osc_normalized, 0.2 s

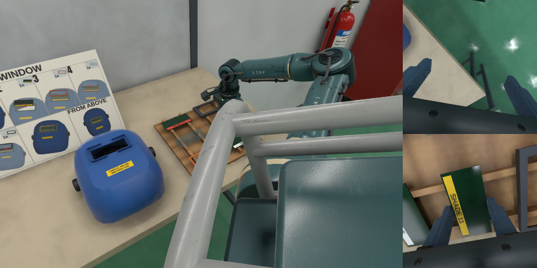R 251 -619 29, 0 -1 -100, 78 -63 0, 50. L 399 122 366, 0 0 -100, 0 100 0, 110. Base. Camera 124 83 646, 21 -68 -70, -95 -31 1

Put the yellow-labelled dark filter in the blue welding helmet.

[0.002, -0.001, 0.030, 0.000, 0.000, 0.000, 0.17, 0.000, 0.000, 0.000, 0.000, 0.000, 0.000, -1.00, 0.000, 0.000, 0.000]
